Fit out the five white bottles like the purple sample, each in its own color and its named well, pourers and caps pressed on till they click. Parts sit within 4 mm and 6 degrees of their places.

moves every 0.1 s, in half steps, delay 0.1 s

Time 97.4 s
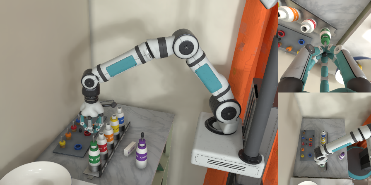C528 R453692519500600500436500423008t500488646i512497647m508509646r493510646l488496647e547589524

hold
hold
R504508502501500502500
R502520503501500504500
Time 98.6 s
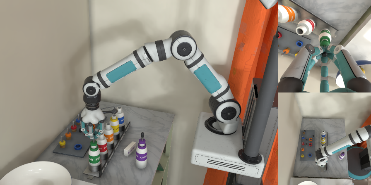C528 R453701519498600501436500423008t500488646i512496647m508510646r492510646l488496647e545591523

R503514501
R504516502
hold
hold
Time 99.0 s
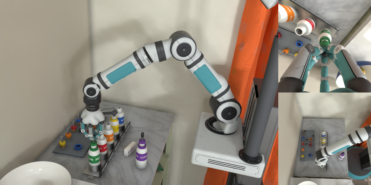C528 R453702519498600501436500423008t500488646i512497646m508510646r493510646l488496647e544591523

R504510502t500507496i488501494m491493494r507492494l513505493
R504506502t500502499i496500498m497498498r502497498l504502498
R504504502t500499500i501500500m500501500r500501500l499500500
R504502502
R503500501t500499500m500501500r500501500
R503494501i500499500m500501500r499501500l499500500
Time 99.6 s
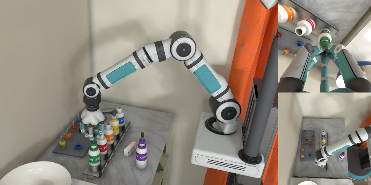C528 R453702519498600501436500423012t500486646i514496647m509511646r492511646l486495647e544591523

R504472502t500497500i502499500m501502500r498502500l497499500
R499448506t500492499i508497499m504506499r496506499l492497499
R476442521499498503500t500490500i510496499m506508500r494508500l490497499
R454458539501496504500t500488501i512496500m507510501r493510501l489496500
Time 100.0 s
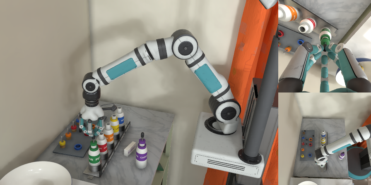C528 R452695520498600501436500423020t500481646i517495646m511514646r489514645l482494647e546590524

R437498553502494506500t500489501i511496501m507510501r493510501l489497500
R432536557502494506500t500491500i510497500m506509500r494509500l491497500
R430556558501494509500i507498500m504506500r496506500
R432558557501494509500t500497500i504499500
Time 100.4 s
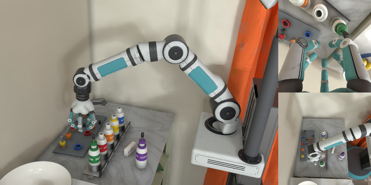C528 R437697531494600502439498421047t500468646i530490646m519525646r481526646l470490646e538596527

R432558557501494509500
R432558557502494511500l499500500
R432560557502492511500
R432560557501492509500
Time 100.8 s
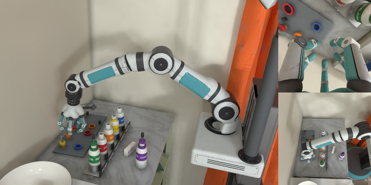C528 R422710543488599502444495418051t500466646i532490646m520527647r480528646l468490646e526611532

R434560553501494509500
R439556549501496509500
R457548537
R474536523
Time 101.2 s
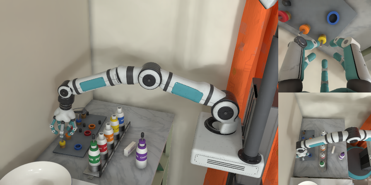C528 R407723554484599502447493415051t500466646i532490646m520527647r480528646l468490646e516632538

R490518510
hold
hold
R503522501t500502500i499500500m499499500r501499500l501500500
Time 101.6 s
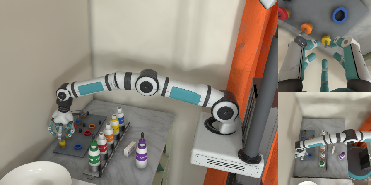C528 R405727556483598502447493415051t500466646i532490646m520527647r480528646l468490646e514641540

R501546502t500505500i496501500m497496500r502497500l504501500
R503556501
R503548501t500505500i496501500m497496500r502497500l504501500
R503536501t500505500i496501500m497496500r502497500l504501500
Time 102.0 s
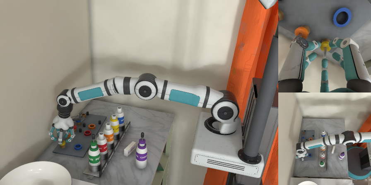C528 R405736556483599502447493415044t500471646i529491646m518524647r482525646l471491646e513646540

R503524501t500505500i496501500m497496500r502497500l504501500
R503510501t500505500i496501500m497496500r502497500l504502500
Rt500505500i496501500m497496500r503497500l504502500
Rt500505500i496502500m497496500r503497500l504502500
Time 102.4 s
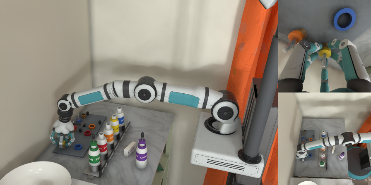C528 R405741556483598503447493415034t500477647i525492646m514520647r484522646l475492646e512650540

Rt500499500i496502500m498498500r503496500l505501500
Rt500499499i498501500m500500499r502496500l505501500
Rt500499499i500500499r502496500l505501500
Rr503496500l500500499
